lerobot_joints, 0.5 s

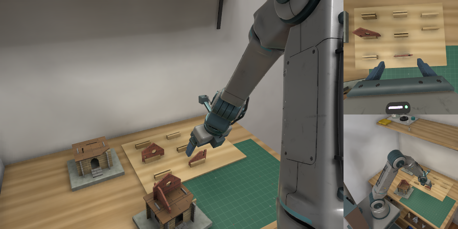R joints 33 26 12 124 28 10 -54, 530 -156 105, 41 1 -91, 6 -100 2, 91. Torso joints 529. Base. Camera 23 202 592, 77 -38 -51, -43 -90 1
{"j1.pos": 32.6, "j2.pos": 25.6, "j3.pos": 11.7, "j4.pos": 123.5, "j5.pos": 28.1, "j6.pos": 10.4, "j7.pos": -53.6, "grip.pos": 83, "t1.pos": 529.5, "forward.pos": 0.0, "left.pos": 0.0, "turn_left.pos": 0.0}

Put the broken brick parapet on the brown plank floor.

{"j1.pos": 36.3, "j2.pos": 28.3, "j3.pos": 14.9, "j4.pos": 123.2, "j5.pos": 29.6, "j6.pos": 7.4, "j7.pos": -55.0, "grip.pos": 83, "t1.pos": 529.5, "forward.pos": 0.0, "left.pos": 0.0, "turn_left.pos": 0.0}
